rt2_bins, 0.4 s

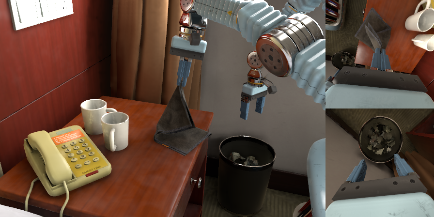R 381 -472 440, 0 -1 -100, 58 82 -1, 80. L 582 -136 670, 11 18 -98, 98 15 14, 3. Camera 364 702 1007, 28 -85 -44, -95 -32 1

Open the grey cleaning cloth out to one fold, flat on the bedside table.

0 128 128 128 128 128 128 39 139 123 158 137 115 75 252
